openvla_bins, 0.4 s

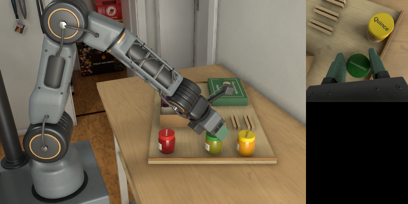R 186 82 976, 57 53 63, 51 38 -77, 47. Camera 613, -4 -89 -46

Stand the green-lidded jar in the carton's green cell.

125 95 121 131 136 116 101
